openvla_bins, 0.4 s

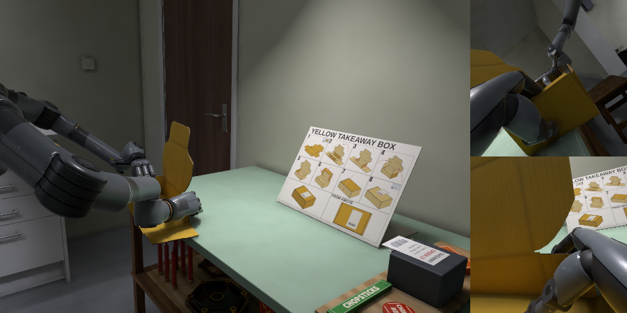R -156 160 1157, -8 33 94, 91 -37 21, 46, tips 21 -17 121, 23 43 117, 6 49 120, -13 53 120. L -334 115 1311, 28 90 -32, -40 42 82, 13, tips 16 -33 123, 25 -66 125, 6 -59 124, -14 -63 121. Base. Camera 1261, 2 -97 -23

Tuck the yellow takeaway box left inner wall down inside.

128 128 128 128 128 128 114 128 128 128 128 128 128 128 128 128 128 128 128 128 115 124 140 125 136 0 129 120 124 127 133 126 128 131 126 128 129 128 128 128 128
